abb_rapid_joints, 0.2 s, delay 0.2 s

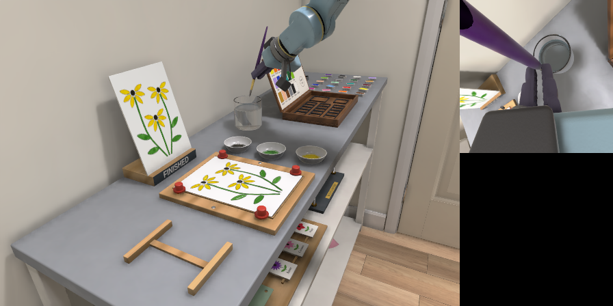R joints 13 37 3 106 4 -15 25, 696 -118 159, 76 -12 -64, -39 -87 -30, 7. Torso joints 503. Camera 304 664 355, 48 -76 -44, -86 -51 -5
MoveAbsJ [13.4,36.7,3.4,106.2,3.6,-15.1,24.6], vmax, fine, tool0;
g_MoveTo 7.1;
Set_torso [503.3];

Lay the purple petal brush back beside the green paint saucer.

MoveAbsJ [22.1,37.0,15.0,110.9,16.1,-19.4,43.3], vmax, fine, tool0;
g_MoveTo 0.1;
